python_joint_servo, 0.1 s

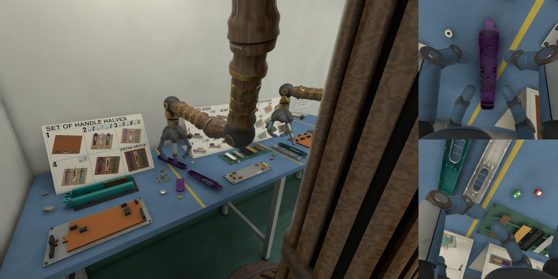R joints 79 48 -102 105 46 -91 -50, 558 -373 902, 0 0 -100, 18 98 0, 23, tips 0 -21 163, 146 0 157, 0 21 163, -146 0 157. L joints -44 23 64 89 -21 -99 -35, 641 266 854, 0 0 -100, -97 24 0, 76, tips 0 48 179, 48 0 179, 0 -48 179, -48 0 179. Torso joints 536. Base. Camera -261 475 1339, 84 -38 -39, -41 -91 2
right.servo_j([1.383, 0.831, -1.782, 1.833, 0.807, -1.592, -0.870])
right.gripper.move(0.023)
right.move_thumb(0.000, -0.021, 0.163)
right.move_index(0.146, 0.000, 0.157)
right.move_middle(0.000, 0.021, 0.163)
right.move_ring(-0.146, 0.000, 0.157)
left.servo_j([-0.766, 0.410, 1.109, 1.552, -0.369, -1.730, -0.616])
left.gripper.move(0.076)
left.move_thumb(0.000, 0.048, 0.179)
left.move_index(0.048, 0.000, 0.179)
left.move_middle(0.000, -0.048, 0.179)
left.move_ring(-0.048, 0.000, 0.179)
torso.move(0.536)
base.move(0.000, 0.000, 0.000)

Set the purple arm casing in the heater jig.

right.move_index(0.146, 0.000, 0.158)
right.move_ring(-0.146, 0.000, 0.158)
left.servo_j([-0.752, 0.399, 1.105, 1.508, -0.351, -1.681, -0.625])
